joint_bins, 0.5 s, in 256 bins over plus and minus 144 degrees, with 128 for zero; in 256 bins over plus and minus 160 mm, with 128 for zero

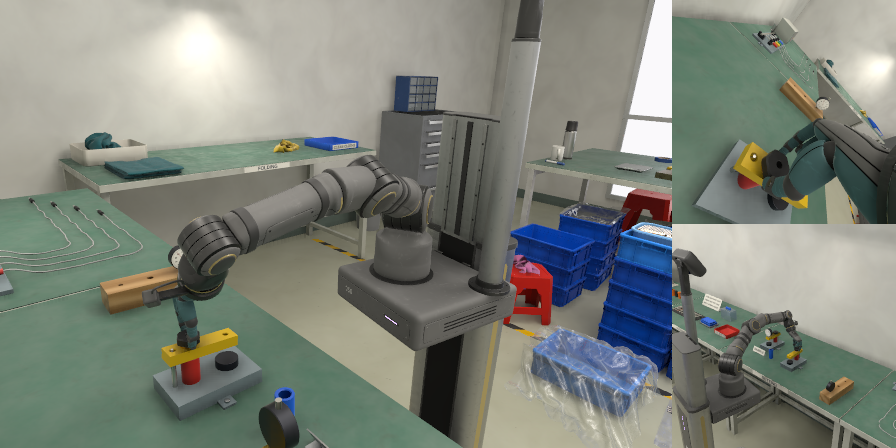R joints -36 62 -38 47 -2 88 106, 582 91 910, 1 0 -100, -3 -100 0, 21, tips 12 16 104, 13 61 106, 6 37 53. Torso joints 510. Base. Camera 744 762 1324, -52 -79 -32, -84 54 3

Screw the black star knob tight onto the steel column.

122 117 129 149 121 106 113 89 128 120 128 128 137 129 128 128 130 128 128 128 128
